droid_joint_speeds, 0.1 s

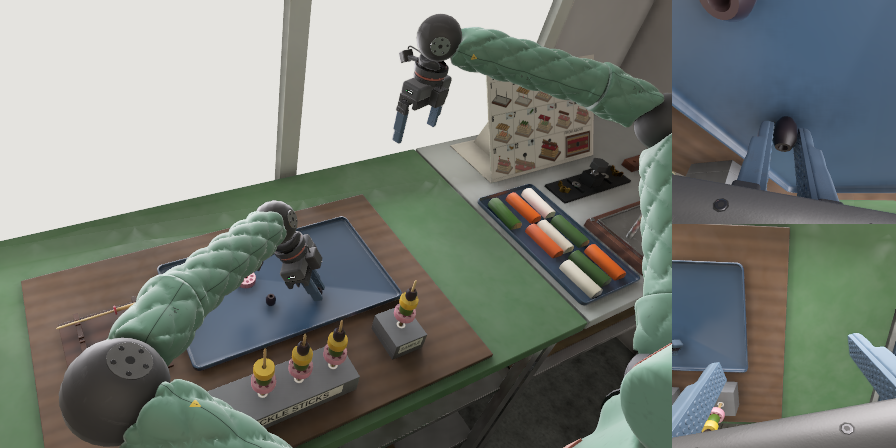R joints 131 50 -112 95 -64 98 -138, 762 -337 1197, 0 0 -100, 0 -100 0, 110. L joints 109 27 -115 98 136 -68 93, 708 -32 912, -39 -31 -87, 63 -78 0, 20. Torso joints 542. Base. Camera 208 533 1809, 48 -56 -67, -68 -72 12

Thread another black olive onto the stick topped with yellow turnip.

[0.00, 0.00, 0.00, 0.00, 0.00, 0.00, 0.00, 0.00, 0.12, 0.00, -0.03, 0.01, 0.11, -0.04, -0.02, 0.83, 0.002, 0.000, 0.000, 0.00]
